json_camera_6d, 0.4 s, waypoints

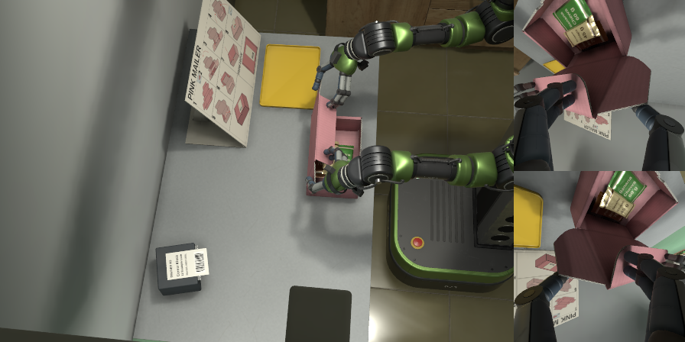R 193 -218 1898, -42 77 47, 48 63 -61, 70, tips 0 -44 146, 12 43 147, -12 42 147. L 171 -10 1801, -32 -22 92, -63 77 -3, 69, tips 0 44 146, 12 -41 147, -12 -43 146. Base. Camera 1831, -6 -42 -91
{"right": {"position": [0.193, -0.218, 1.898], "rotation": [0.770, 0.032, 0.637, 0.478, 0.633, -0.609], "gripper": 0.070, "thumb": [0.000, -0.044, 0.146], "index": [0.012, 0.043, 0.147], "middle": [-0.012, 0.042, 0.147]}, "left": {"position": [0.171, -0.010, 1.801], "rotation": [0.705, 0.596, 0.384, -0.635, 0.772, -0.032], "gripper": 0.069, "thumb": [0.000, 0.044, 0.146], "index": [0.012, -0.041, 0.147], "middle": [-0.012, -0.043, 0.146]}, "base": [0.000, 0.000, 0.000]}

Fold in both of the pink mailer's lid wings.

{"right": {"position": [0.216, -0.202, 1.897], "rotation": [0.867, 0.230, 0.442, 0.155, 0.718, -0.678], "gripper": 0.070, "thumb": [0.000, -0.044, 0.146], "index": [0.012, 0.043, 0.147], "middle": [-0.012, 0.043, 0.147]}, "left": {"position": [0.196, -0.017, 1.812], "rotation": [0.852, 0.343, 0.396, -0.341, 0.937, -0.078], "gripper": 0.070, "thumb": [0.000, 0.044, 0.146], "index": [0.012, -0.043, 0.147], "middle": [-0.012, -0.043, 0.146]}, "base": [0.000, 0.000, 0.000]}
